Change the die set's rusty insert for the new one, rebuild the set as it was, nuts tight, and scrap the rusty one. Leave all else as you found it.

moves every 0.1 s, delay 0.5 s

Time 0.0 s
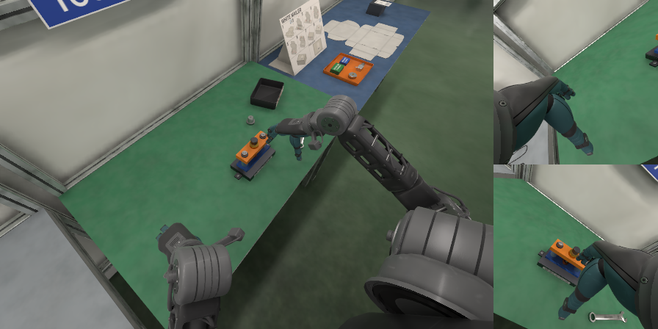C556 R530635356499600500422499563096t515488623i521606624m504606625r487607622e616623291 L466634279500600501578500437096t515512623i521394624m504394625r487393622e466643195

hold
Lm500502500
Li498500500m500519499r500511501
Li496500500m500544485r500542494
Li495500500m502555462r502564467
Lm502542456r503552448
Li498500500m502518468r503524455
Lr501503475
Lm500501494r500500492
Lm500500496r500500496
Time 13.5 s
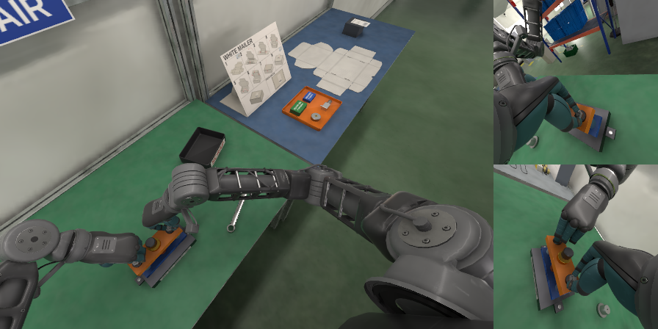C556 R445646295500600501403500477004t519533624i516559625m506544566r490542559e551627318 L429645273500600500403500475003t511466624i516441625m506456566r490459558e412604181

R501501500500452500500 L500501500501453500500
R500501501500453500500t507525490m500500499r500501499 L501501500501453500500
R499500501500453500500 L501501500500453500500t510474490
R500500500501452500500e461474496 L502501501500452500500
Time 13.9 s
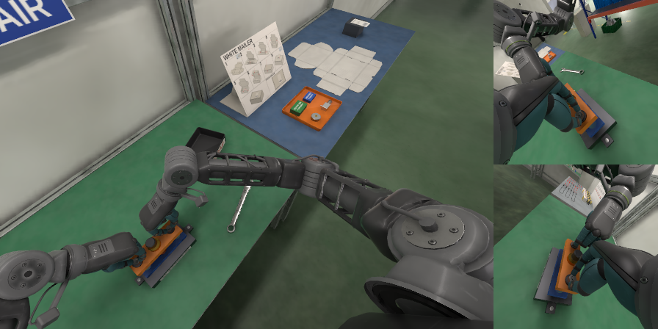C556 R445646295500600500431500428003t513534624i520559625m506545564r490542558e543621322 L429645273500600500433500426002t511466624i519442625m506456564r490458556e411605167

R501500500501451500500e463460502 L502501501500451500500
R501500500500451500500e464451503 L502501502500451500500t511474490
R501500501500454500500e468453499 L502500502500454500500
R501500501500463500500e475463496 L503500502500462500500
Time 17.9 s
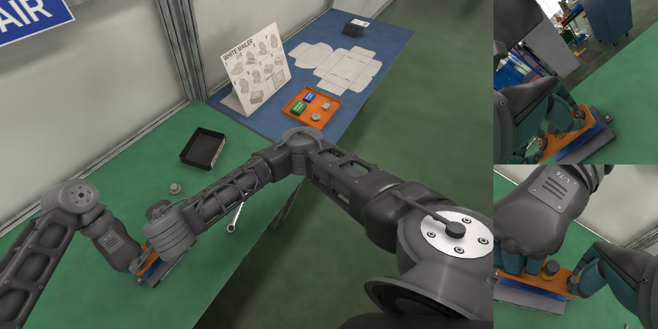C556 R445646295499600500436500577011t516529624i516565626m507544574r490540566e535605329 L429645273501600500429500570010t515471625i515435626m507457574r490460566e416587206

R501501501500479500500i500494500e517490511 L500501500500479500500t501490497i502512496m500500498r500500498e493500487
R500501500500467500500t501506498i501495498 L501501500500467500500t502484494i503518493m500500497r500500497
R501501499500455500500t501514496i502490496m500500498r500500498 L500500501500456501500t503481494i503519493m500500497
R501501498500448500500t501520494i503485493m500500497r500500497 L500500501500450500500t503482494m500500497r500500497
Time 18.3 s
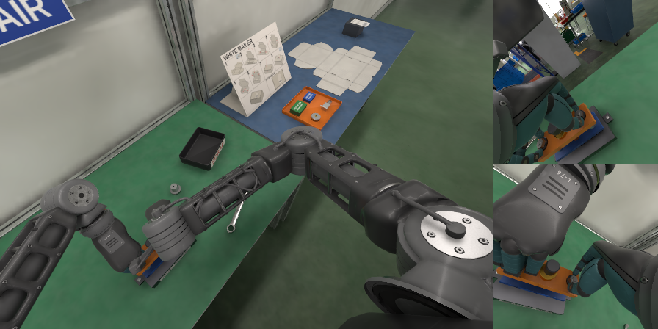C556 R445646295500600500434500575007t515531625i516561626m507544574r490540566e536604330 L429645273501600500427500568005t515468625i515438627m507457574r490460566e415585205

R501501498499449500500i503483493e519471514 L500500501500451500500m500500497r500500497
R500501498499452500500m500500497r500500497e505459513 L500500500501454500500m500500497
R501501499499456500500m500500497r500500497e498463509 L500500500501458500500m500500497r500500497
R501501499499460500500m500500497 L500500500501461499500
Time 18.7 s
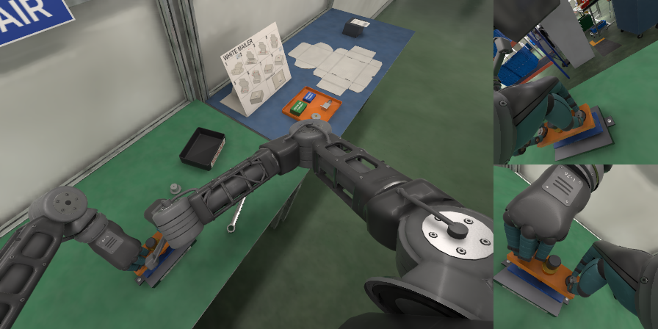C556 R445646295501600501412500547006t516530624i516559626m507544574r490540566e545600335 L429646273500600500407500538003t514467624i516440626m507457572r490460564e411586196

R501501499499462500500m500500497r500501497 L500501500500463499500i503517494m500500497r500499497
R501500499499461500500 L500501500500463500500
R501501499500460500500m500500497r500501497e480503495 L500501500500461500500m500500497r500499498
R501501499500459500500 L500501500500460500500
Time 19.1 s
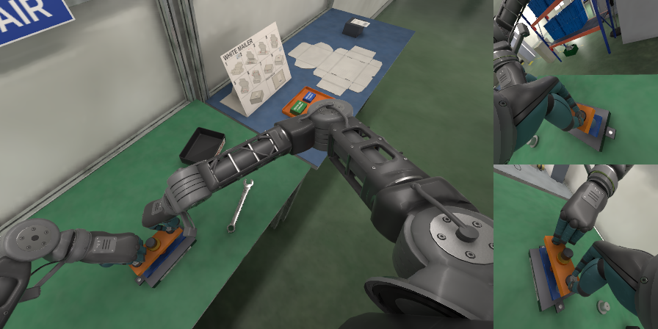C556 R445646295500600501403501477004t515532624i516559625m507544570r490540562e549586340 L429645273499600500405499469004t515467625i516441626m507456568r490460561e406588179

R501500500500459499500m500500497r500501498 L501501500500461500500
R501500500500460499500 L501501500500462500500t505482494m500499499r500499499e502508487
R501500500500460500500 L500501500500461500500e507528491
R501501500500456500500m500501499r500501499 L501502501500457500500e511541496
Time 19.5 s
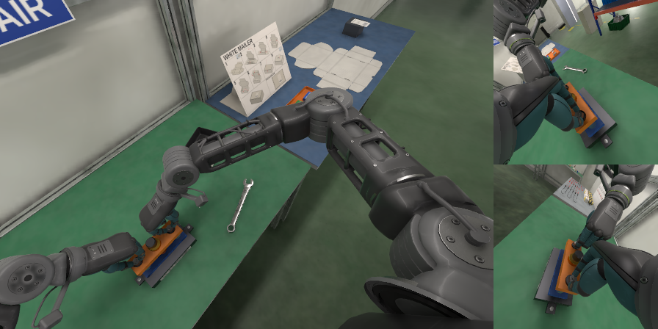C556 R445646295500600500429500429004t515533624i516559625m507544567r490541559e544586339 L429645273500600500435500424004t514467625i517441626m507456565r490459557e404586167

R501501500500451500500 L500502500500451500500e512539507
R501501500500447500500 L500501500500447500500
R501501500500445500500e459492473 L500501500500446501500t507481494i502516494r500499500
R500500500500453500500 L500501500500454501500
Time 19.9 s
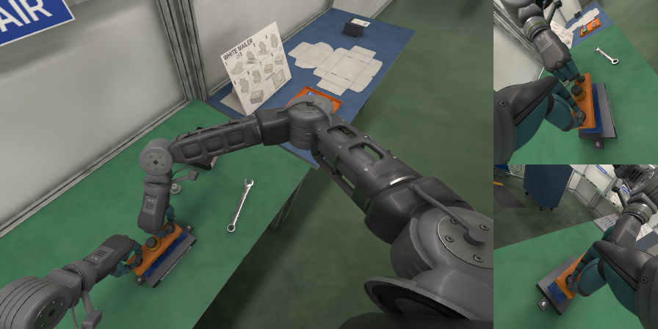C556 R445646295500600500480500402004t515533624i516559625m507544564r490542556e531588334 L429645273500600500485500401004t513467625i517441626m507456563r490458556e405589161

R500501501501466500500 L501501501500465500500
R500501501501481500500 L501501501499480500500
R500500501501492500500 L501501501499492500500
hold
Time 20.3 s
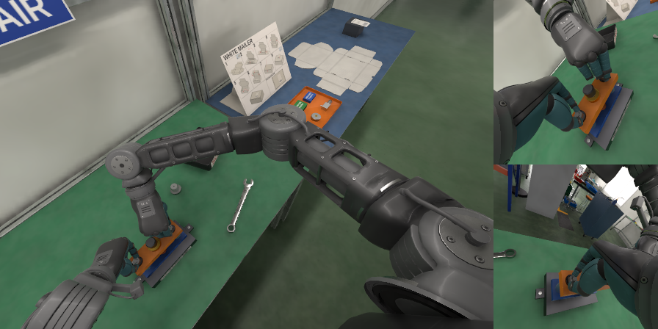C556 R445646295500600500550500413004t515532624i516559625m507545563r490543556e514586324 L428645273501600500553500415004t514468625i517442626m507455563r490458556e410602167

hold
hold
hold
R500501501
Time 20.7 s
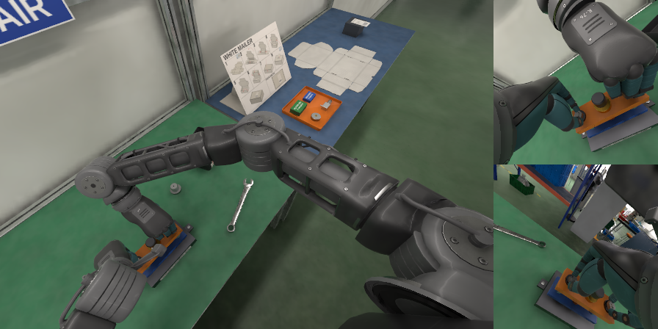C556 R445646295500600500581500442004t515533624i516559625m507545563r490543556e508585320 L428645273500600501583500444004t514468625i517442626m507455563r490457556e412606175

Lt507481493
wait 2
R500501501500505500500t501510497i502490497 L501501501499505500500t504488497i501509497
R500501501500512500500t500502500i500498500 L501501502499512500500t500498500i500502500
R500501501500524500500t500498500i500502500e513502511 L501501502499524500500t499502500i500498500
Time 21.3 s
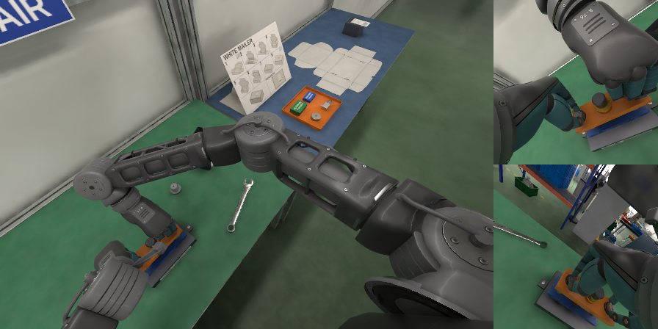C556 R445646295500600500582500442004t515533624i516559625m507545563r490543556e508585320 L428645273500600501583500445004t514468625i517441626m507455563r490457556e412606175

R500501501500535500500t500496500i499503500 L501502501499535500500t499503500i500497500
R500501501501545500500t501497500 L500502500499545499500t500504499i500494499m500500502r500501502e491482470
R500501500500550500500 L500501499500551499500i499495499m500501505r500501505e490476472
R499500500500549500500 L499500499500549499500i498496499m500501504r500503507
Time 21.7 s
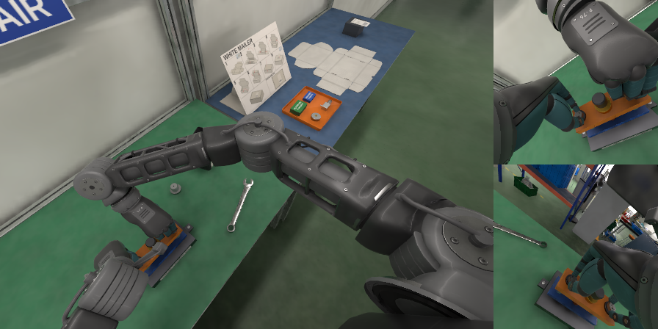C556 R445646295500600500579500438005t515533624i516559625m507545563r490543556e509585321 L428645273500600501581500441005t516468625i517441626m507455563r490457556e411606173

R499500500500545500500i500500499e538500520 L499499500500545500500t500499500i499499500m499500506r500502507e494480492
R500500500500542500500 L499499501500542499500
R500500501500541501500 L499499501500541499500i500501500m500499504r500500503
R500500500500541501500e533493513 L500500500500542499500t500499500m500500502
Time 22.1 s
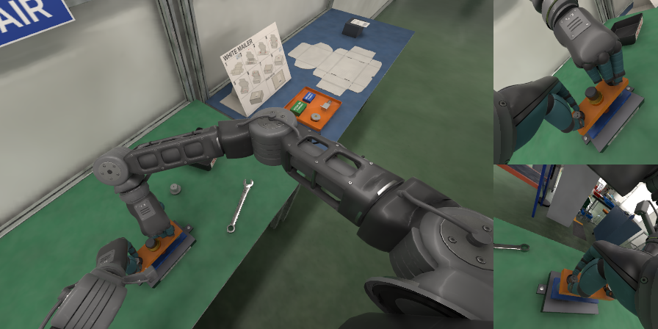C556 R445646295500600501536501407010t515529624i515563626m507545563r490543556e521588329 L429646273500600499539500408011t515472624i516436626m507455564r490457557e408598162

R501500500500541500500m500500502r500499502 L501500500500541500500m500500502
R500499501499540500500i500501501 L501500501500540500500i500501500m500500502
R500500500499539500500 L500500500500539500500m500500502
R500500500500538500500 L500500500500538500500
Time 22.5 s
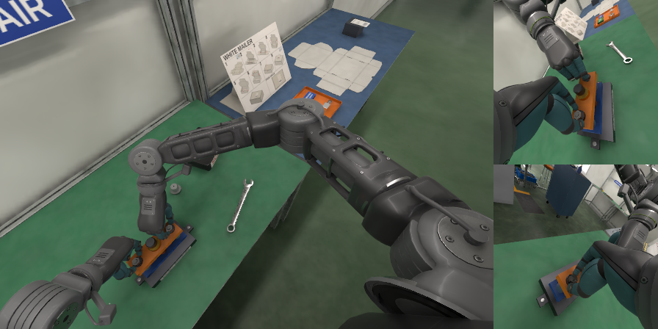C556 R445646295501600501472501404010t515529624i515563625m507545563r490543556e536588336 L429646273500600500475500403012t515472624i515434625m506456570r490460565e406593162

R500500499500537500500m500499501e511511500 L500500500500537500500
R499500500500537500500e509529496 L500500500500538500500
R500501501500542500500m500498503r500499504e506541491 L500501499500542500500
R499500502501547500500m500498504r500499505 L500501499500546500500e509488543
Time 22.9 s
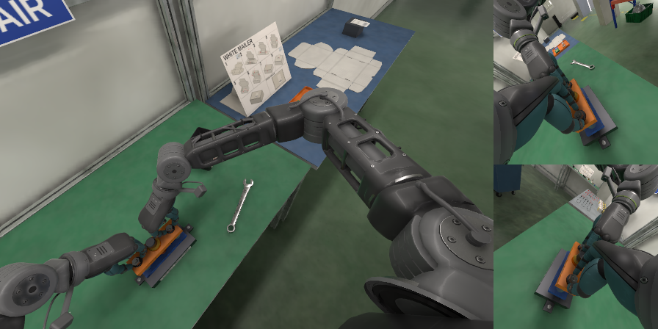C556 R445646296500600500423500436011t515529624i515565625m507545565r490542557e546583340 L429646273500600500426500433011t515472624i515434625m506456573r490459566e407594171

R499499502501551500500e483527487 L500500500500550500500
R499499502501553501500 L500500501500552501500
R500500500501546501500m499501503r500499502 L500500500500545501500e513488535
R500500499501535500500m499501502 L500500499499534500500e509484525
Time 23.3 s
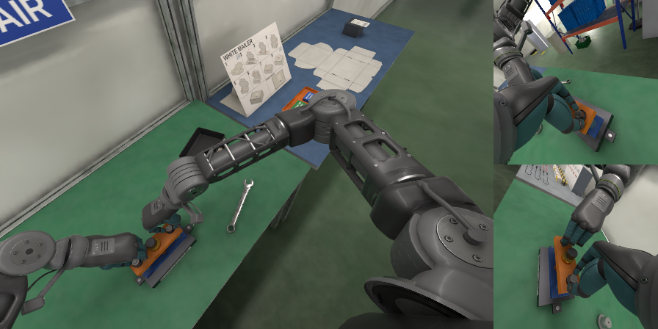C556 R445646295501600500401501484011t515529624i515565626m507544566r490542558e550592338 L429645273500600500402500482011t515472624i515435625m506456574r490459566e409594186

R499500500500520499500m499501503 L499500500499519501500
Rr500500502 L500500501500507501500
Rm500500502
R500501500501500500500
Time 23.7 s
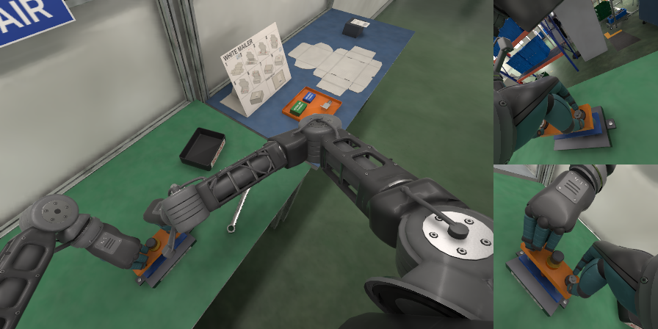C556 R445646296500600500416500554010t515528624i515565626m507542569r490541562e541603333 L429646273501600501414500552011t515472624i515435625m506456574r490459566e415589203

R500500500m500500501 L499500500500500500500
Rm500501501
R500500500
Rt500505500i501493500r500500501 Lt500495500i500504500
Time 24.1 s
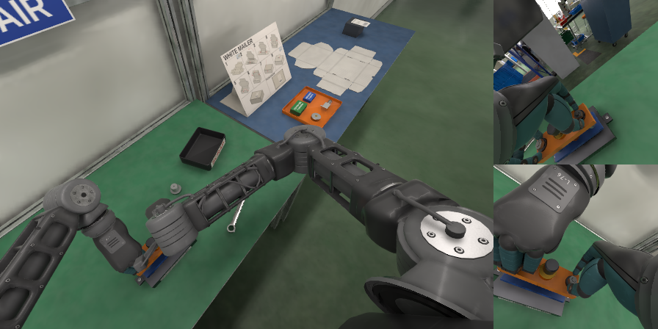C556 R445646296500600500431500573011t515528624i515565626m506543572r490540565e537604330 L429646273500600500429500571011t515472624i515435625m506456574r490459566e416586206

R500500499500499500500m500500501 L500500500500499500500
R500500499500497500500t500501500i501493500 L500500500500497500500i500505500
R500500500500496500500t500504499i500496499 L500500500500496500500t500501500i501505500
R500501500500494500500t501510497i501491496m500500498r500500498 L500500500500494500500t501496499i501505499
